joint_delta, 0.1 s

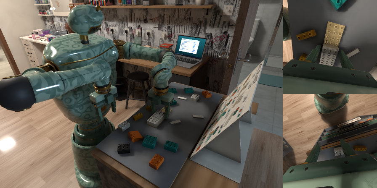R joints 125 37 -101 138 -106 95 -104, 348 -121 77, -1 0 -100, 11 99 0, 66. L joints 99 20 -83 94 125 -117 23, 522 55 34, -1 0 -100, 100 2 -1, 61. Torso joints 207. Base. Camera 856 -522 544, -52 68 -51, 81 59 -5

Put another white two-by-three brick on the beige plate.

R505486498449509506459500 L542511492499543495548500 B500500500
